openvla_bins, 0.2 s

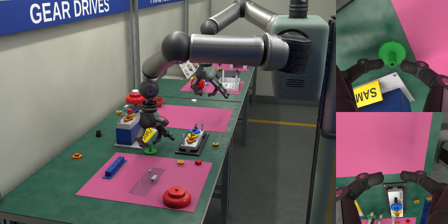R 175 -74 1809, 1 95 32, 96 8 -27, 24, tips 0 -22 129, 23 102 129, 0 20 130, -23 103 129. L -70 134 1538, 1 95 31, -74 22 -64, 25, tips 0 22 129, 23 -101 131, 0 -20 130, -23 -103 129. Base. Camera 642, -1 -95 -32

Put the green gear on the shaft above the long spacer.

128 128 128 128 128 128 49 128 128 128 128 128 128 128 128 128 128 128 128 128 136 131 129 128 128 50 128 128 128 128 128 128 128 128 128 128 128 128 128 128 128
